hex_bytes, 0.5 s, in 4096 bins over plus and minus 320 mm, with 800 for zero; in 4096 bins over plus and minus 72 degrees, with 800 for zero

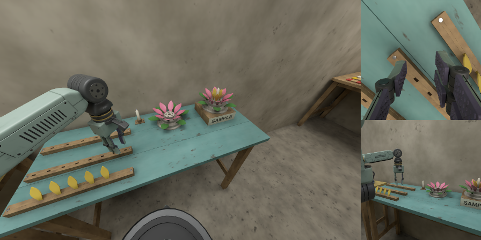R -251 395 304, -1 100 -1, -32 -1 -95, 36. Base. Camera 1348, 0 65 76, 100 0 0

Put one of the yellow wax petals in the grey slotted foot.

7A69C386F812802CCBB23800800800
